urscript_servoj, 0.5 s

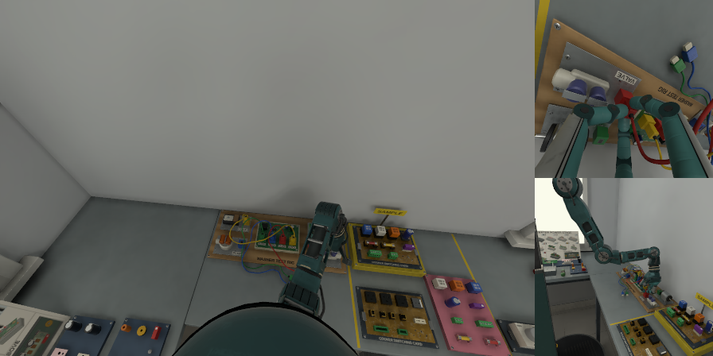R joints 26 22 80 -23 -93 -111, 460 -194 57, 5 27 -96, 14 95 27, 10, tips 0 -2 144, 16 9 152, -17 10 152. Torso joints 751. Base. Camera 109 -3 844, 67 -1 -74, -2 -100 0
servoj([0.4619, 0.3787, 1.3931, -0.3971, -1.6203, -1.9369])
rq_move(238)
set_thumb([0.000, -0.002, 0.144])
set_index([0.016, 0.009, 0.152])
set_middle([-0.017, 0.010, 0.152])
set_torso([0.751])
set_base([0.000, 0.000, 0.0000])

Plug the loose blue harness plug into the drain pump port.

servoj([0.4655, 0.3828, 1.6030, -0.4298, -1.8352, -1.9858])
rq_move(219)
set_thumb([0.000, -0.016, 0.149])
set_index([0.017, 0.011, 0.152])
set_middle([-0.019, 0.011, 0.151])
set_base([0.000, 0.000, 0.0007])
